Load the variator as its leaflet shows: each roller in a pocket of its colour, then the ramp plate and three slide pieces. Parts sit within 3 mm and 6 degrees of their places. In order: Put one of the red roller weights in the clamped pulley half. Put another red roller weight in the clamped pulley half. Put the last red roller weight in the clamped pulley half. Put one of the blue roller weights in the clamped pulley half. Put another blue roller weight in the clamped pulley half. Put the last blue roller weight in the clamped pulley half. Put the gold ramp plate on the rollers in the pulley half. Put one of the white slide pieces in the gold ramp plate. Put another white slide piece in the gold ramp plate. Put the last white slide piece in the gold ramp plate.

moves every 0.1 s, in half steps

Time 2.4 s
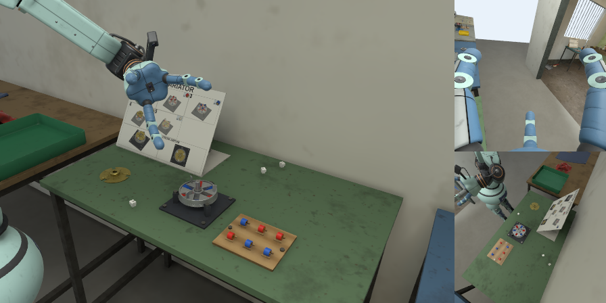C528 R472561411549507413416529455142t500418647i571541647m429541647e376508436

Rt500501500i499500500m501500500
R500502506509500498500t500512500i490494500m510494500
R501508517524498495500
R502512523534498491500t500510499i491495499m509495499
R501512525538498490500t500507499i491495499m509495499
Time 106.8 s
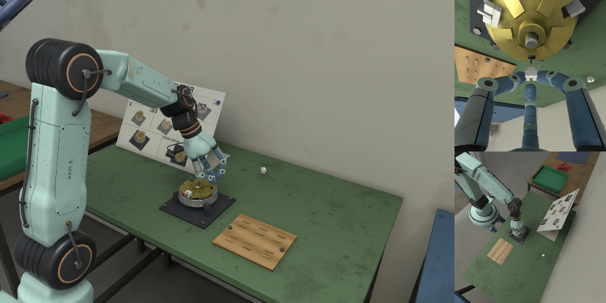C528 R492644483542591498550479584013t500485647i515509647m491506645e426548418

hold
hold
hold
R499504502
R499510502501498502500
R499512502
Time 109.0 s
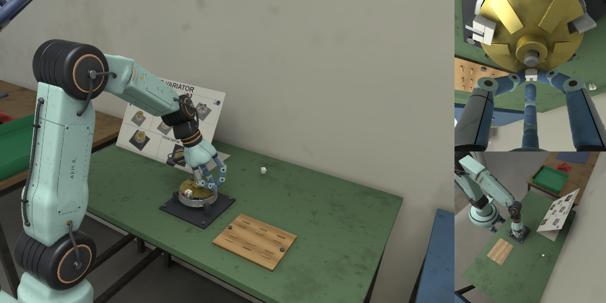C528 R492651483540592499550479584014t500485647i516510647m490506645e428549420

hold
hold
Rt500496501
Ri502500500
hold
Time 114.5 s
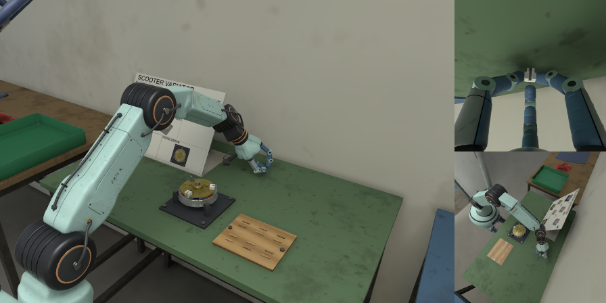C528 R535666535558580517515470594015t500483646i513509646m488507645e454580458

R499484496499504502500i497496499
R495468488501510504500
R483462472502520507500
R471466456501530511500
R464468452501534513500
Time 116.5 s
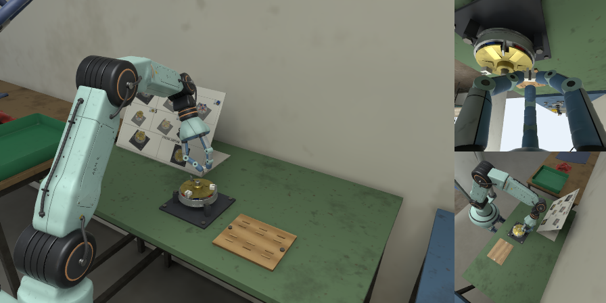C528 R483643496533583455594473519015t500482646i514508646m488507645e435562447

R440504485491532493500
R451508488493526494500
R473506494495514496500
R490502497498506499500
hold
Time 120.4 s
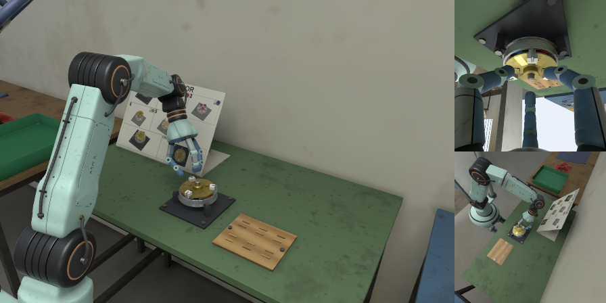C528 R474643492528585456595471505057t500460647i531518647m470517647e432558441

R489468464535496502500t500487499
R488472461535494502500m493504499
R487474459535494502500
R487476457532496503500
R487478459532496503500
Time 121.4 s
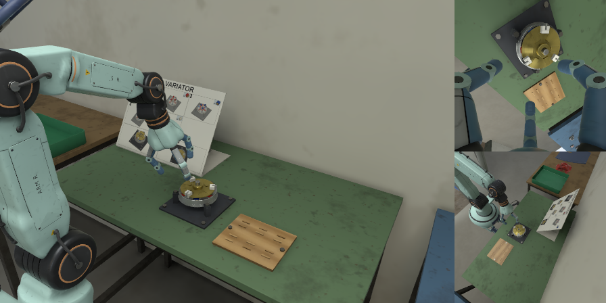C528 R468630471527594520596474495088t500447646i545526647m455526646e407545387

R488478463531496502500
R494486477518498501500
hold
hold
R500500500
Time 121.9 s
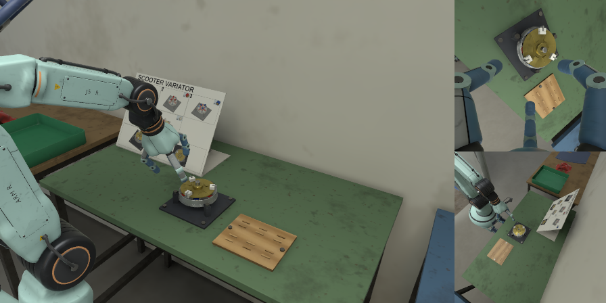C528 R466627466525591534597475493088t500447646i545526647m455526646e396547380

hold
hold
hold
hold
hold
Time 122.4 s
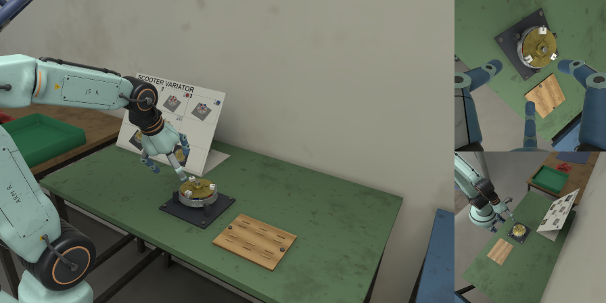C528 R466627466525591534597475493088t500447646i545526647m455526646e396547380

hold
hold
hold
hold
hold
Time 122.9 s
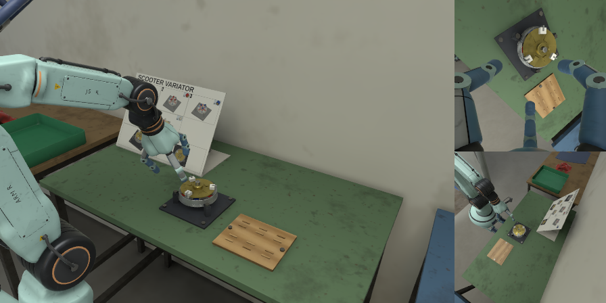C528 R466627466525591534597475493088t500447646i545526647m455526646e396547380

done
